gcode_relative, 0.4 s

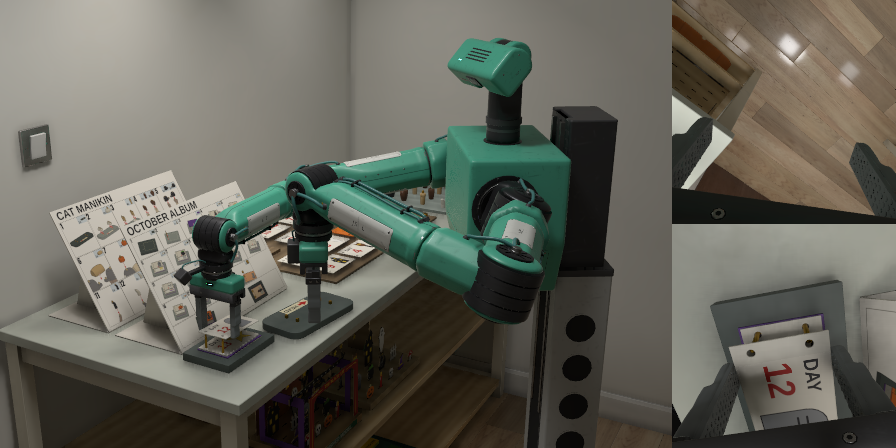R 660 128 73, 1 0 -100, 86 -52 0, 73. L 457 407 251, 0 0 -100, 0 100 0, 110. Base. Camera 453 1839 876, -2 -95 -32, -100 2 0

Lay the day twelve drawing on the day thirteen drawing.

T1 G91 G1 X0.3 Y-0.3 Z-24.0 A0.0 B0.0 C0.0 S69.3
